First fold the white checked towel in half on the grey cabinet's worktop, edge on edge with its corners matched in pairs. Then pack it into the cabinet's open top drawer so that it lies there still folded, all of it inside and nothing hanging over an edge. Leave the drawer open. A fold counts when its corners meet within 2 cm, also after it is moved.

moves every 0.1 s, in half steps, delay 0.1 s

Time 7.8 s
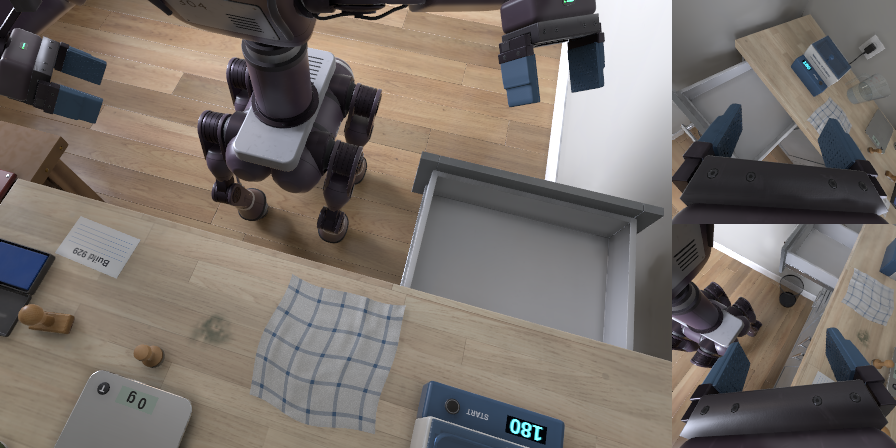C566 R411624359578562507530472409094e314647390 L562604341522559422412477458094e598629430

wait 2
R502500496497500499500
R505500492496502501500
R506498487494502499500
R509498480492504498500
R511498473486504497500
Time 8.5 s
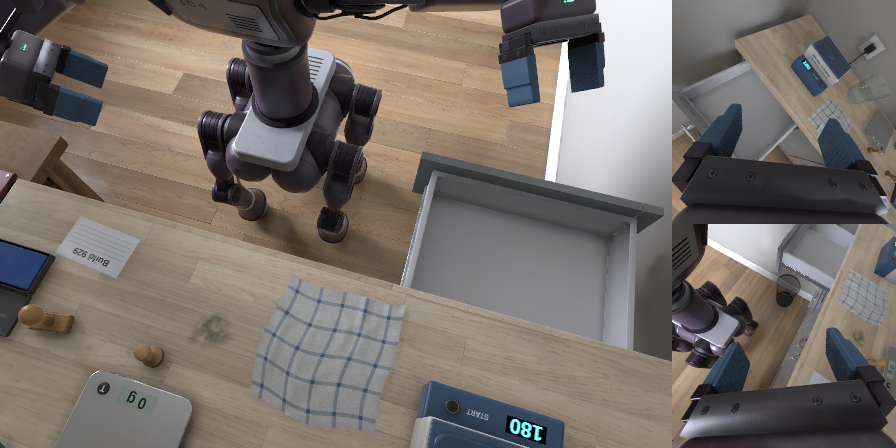C566 R412624357579562504529469410094e315647389 L563604341522559422412477458094e598629430

R514498470483506497500e505494492
R515496464482506498500e505490492
R516496459477506498500e507490488
R519494452475506498500e510492486
R521494448472508497500e511494483
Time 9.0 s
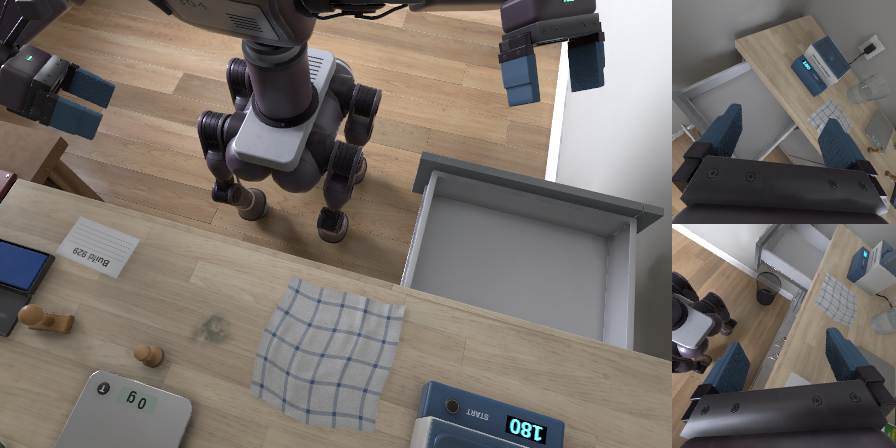C566 R417623347580559489524452416094e317645386 L563604341522559422412477458094e598629430

R521488444467508497500e512490482
R522488443464508500500e512490482
R523484440461508499500e515488483
R524482439458508501500e516488480
R523476437453506502500e517486479
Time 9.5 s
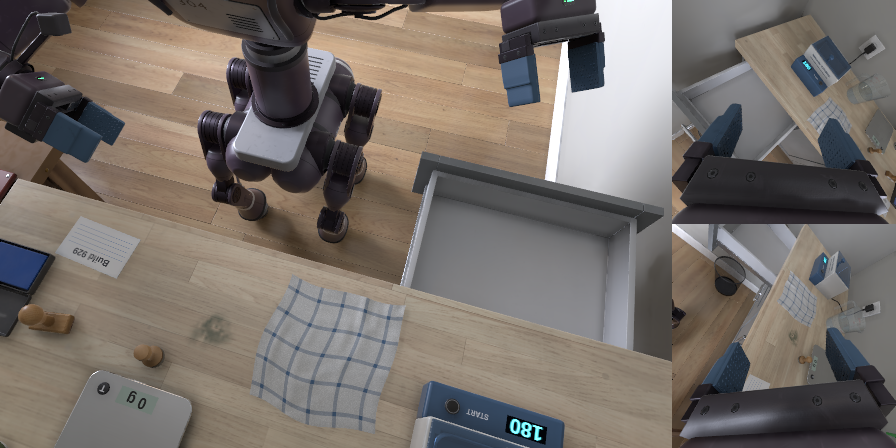C566 R422620334579552468519430432094e320643382 L563604341522559422412477458094e598629430

R525474436452506503500e519486478
R525470436448506505500e519484478
R529466438445506507500e521482477
R531464442442504509500e522482476
R532460446438502512500e524480477
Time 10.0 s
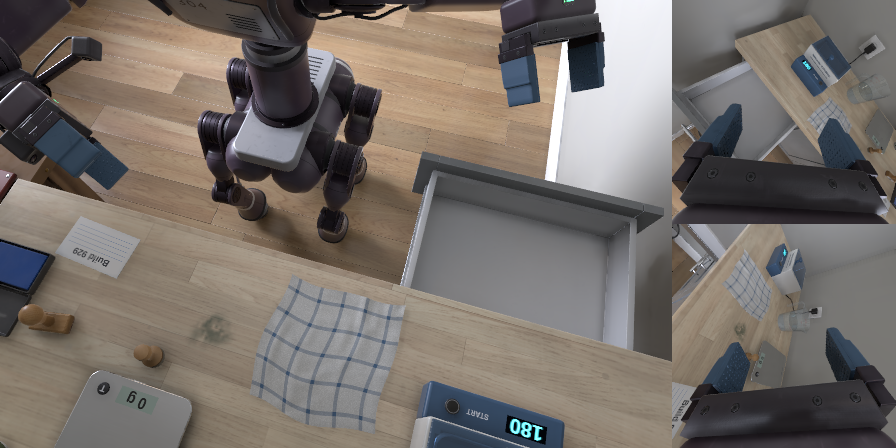C566 R429613317575536444521407468094e325639376 L562604341522559422412477458094e598629430

R533456452435502514500e524480477
R538452459433500515500e525478476
R542454465431500519500e527478475
R545454473429498523500e528476477
R548454483427496524500e529476479
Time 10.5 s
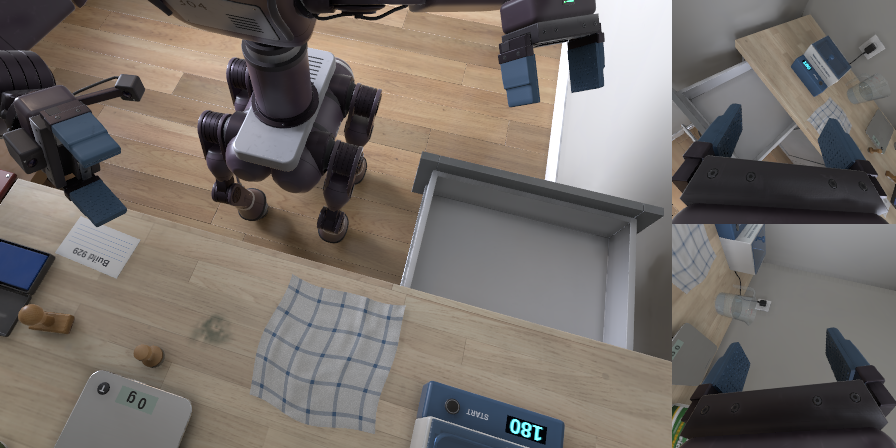C566 R439602306572509431534409524094e331634370 L562605341522559422412477458094e598629430

R552454492427496526500e529474479
R558460501426494529500e531474478
R560466508423492531500e532474479
R563474516422492534500e531472482
R569480525423490536500e531470482
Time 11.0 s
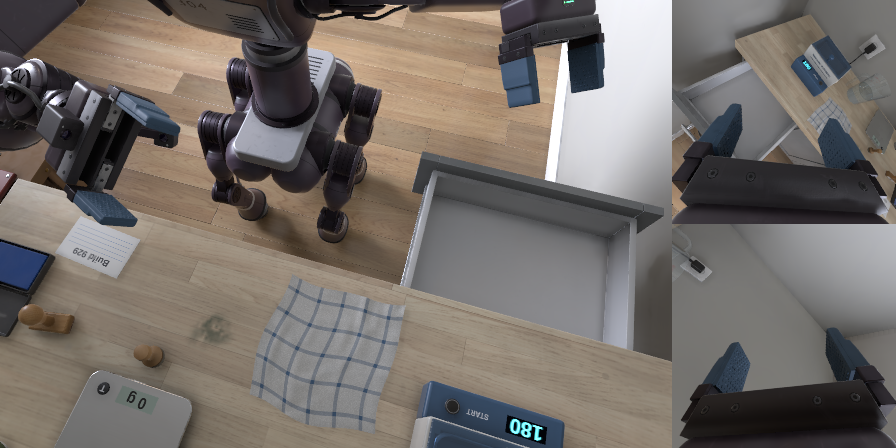C566 R453592306577483438550455575094e339627364 L562604341522559422412477458094e598629430

R570490531423490539500e534470483
R571504532421488540500e532470484
R568514535422486541500
R567524537423486543500
R563534538424486545500
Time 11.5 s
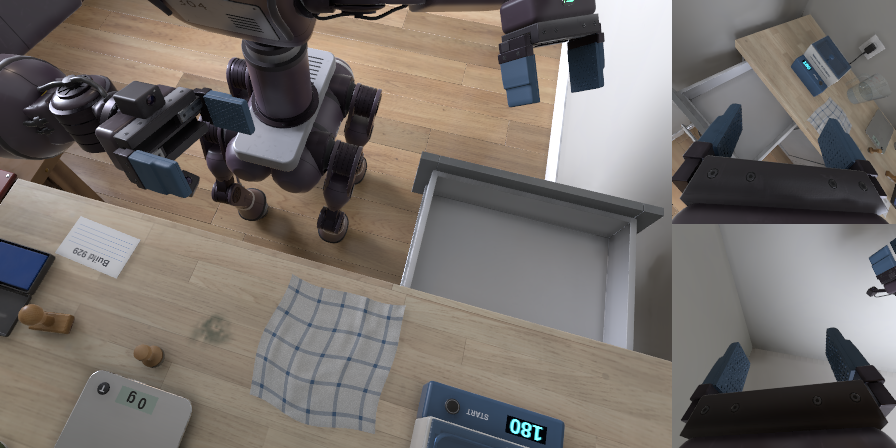C566 R471592314590478463543531585094e347619360 L562604341522559422412477458094e598629430

R559544536425486546500
R554554532426484548500
R548562526428484547500e532468491
R541568519431484548500e532474494
R531572511434484548500e532472494
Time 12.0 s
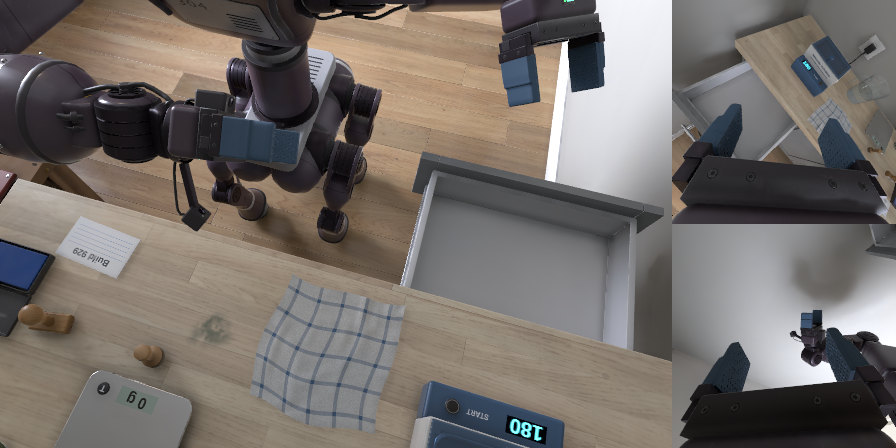C566 R485605322599500485507588546094e356611357 L563604341522559422412477458094e598629430

R523570506435484550500e531466496
R517574501437484550500e528470496
R509572492439484549500
R502570484442484547500
R496562479446486545500e526474500
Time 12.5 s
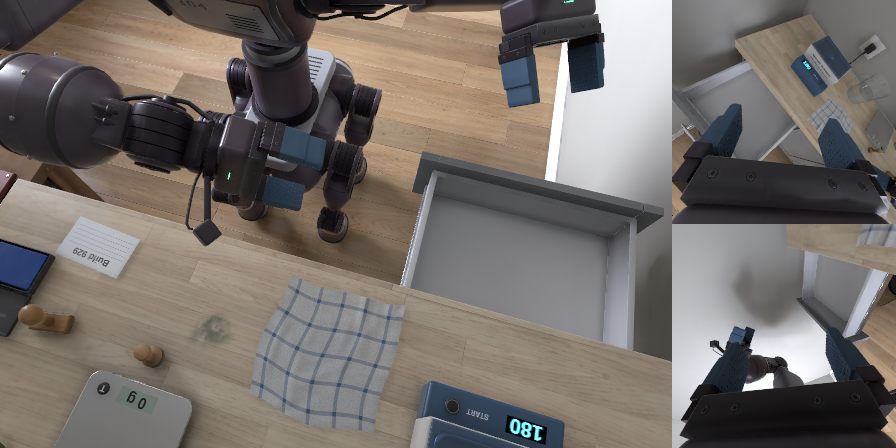C566 R490624322593536489463592490094e363604356 L562605341522559422412477458094e598629430

R491556475450486544500e526480500
R486552471452488543500e524478501
R484546468455488541500e524476501
R481540467459490539500e522478500
R478532467460492538500e520480501
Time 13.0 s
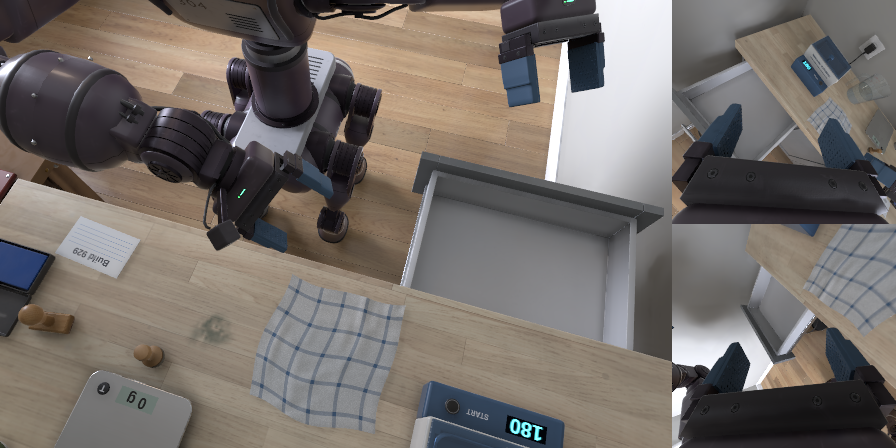C566 R487638315576561478437559450094e369598356 L563604341522559422412477458094e598628430

R478526467464492536500e518482502
R480518470469494532500e518482502
R481516472474494529500e516486502
R481512472476494525500e513488501
R483508473476496523500e511488502
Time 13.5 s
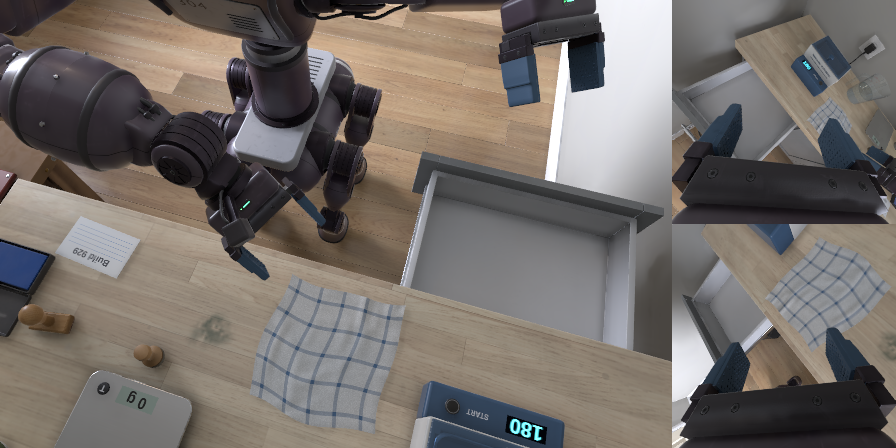C566 R481643307558572463429522433094e374594356 L563604341522559422412477458094e598629430

R487506480482498519500e511490502
R490504485487498516500e510492501
R491504487489498512500e506494501
R493502490491498508500e503496501
R496498493
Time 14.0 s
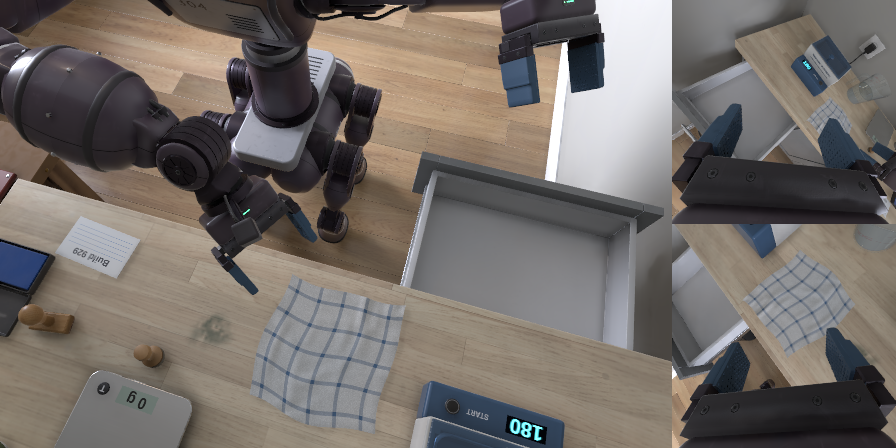C566 R478645302548574454429502429094e376592357 L562605341522559423412477458094e598629430

R499500498499500503500
hold
R500502500
hold
hold
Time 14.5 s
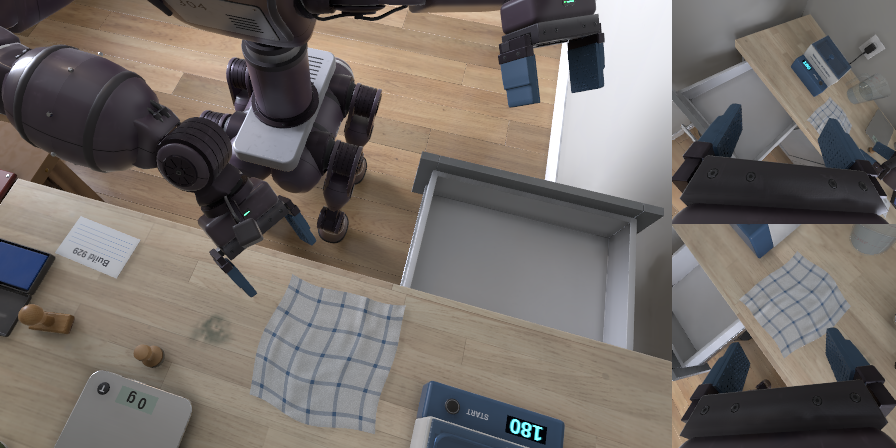C566 R478645302547575453429500429094e377591357 L563604341522559422412477458094e598629430

hold
R500500500500500500496 L488512486502506499497
R500500500500500500492 L475524469504512495491
L458540451506520494500
R500500500500500500487 L448550438507526493484
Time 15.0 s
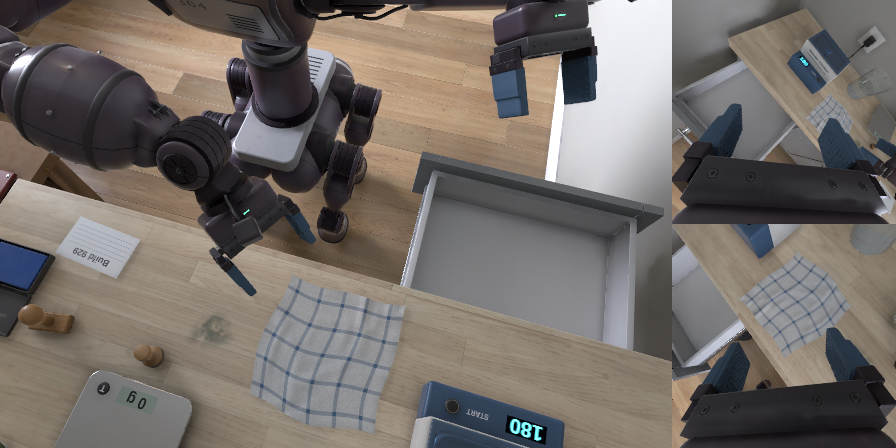C566 R478644302547575453429500429094e377591357 L559608337519560422410480462094e598628428

L442554430507528493500
R500500500500500500496 L441554428509530492478
L441556431509530492500
R500500500500500500496 L442556430509530492492
L442556430507528493500
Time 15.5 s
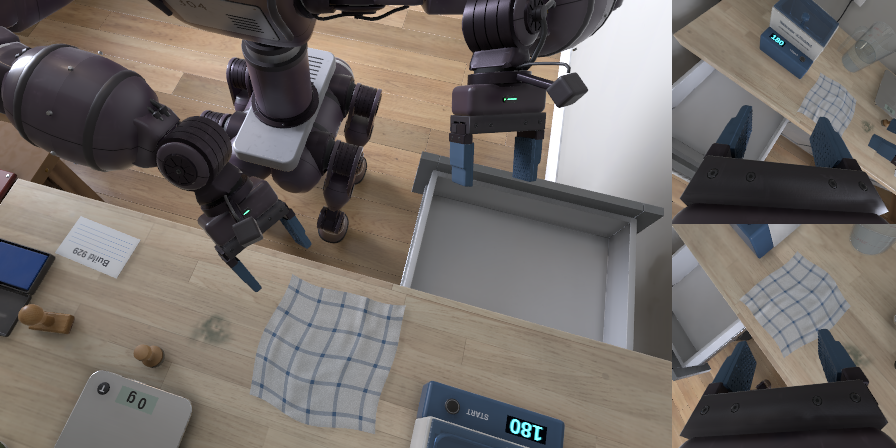C566 R478645302547575453429500429073e377591357 L543623318502566425401489488065e597620413

R500500500500500500496 L442556430507528493495
L441556431508530490500
R500500500500500500495 L441556431508530490500e476444427
L442556430507530493500
R500500500500500500496 L445554433507528493500
